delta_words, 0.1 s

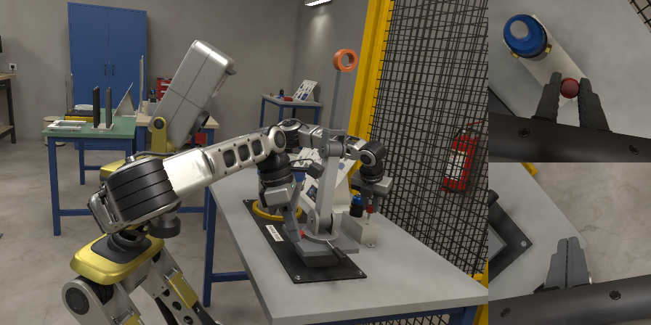R 136 347 695, 37 92 -9, -25 0 -97, 0. L 438 417 1074, 26 91 33, 79 0 -61, 21. Base. Camera 538, 2 27 96, 100 -8 0

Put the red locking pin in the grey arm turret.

R right 0 open 5 L left 19 up 12 away 5 cw 4 close 20
